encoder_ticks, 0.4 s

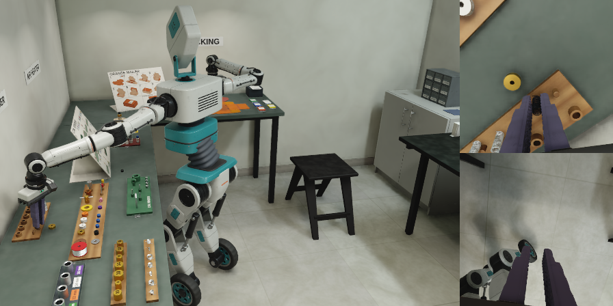R joints 87 109 -71 117 -77 107 -125, 242 -498 182, -6 6 -100, -70 -71 0, 19. L joints 101 103 -111 36 -75 77 -56, 142 837 41, 16 3 -99, -21 98 0, 14. Torso joints 328. Base. Camera -1164 1577 899, 48 -78 -39, -85 -53 1
3040,3287,1242,3379,1168,3265,629,19,3196,3219,786,2463,1189,2921,1412,14,328,0,0,2048

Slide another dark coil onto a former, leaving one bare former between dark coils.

3040,3287,1242,3379,1167,3265,628,19,3157,3228,887,2480,1139,2962,1427,12,328,0,0,2048
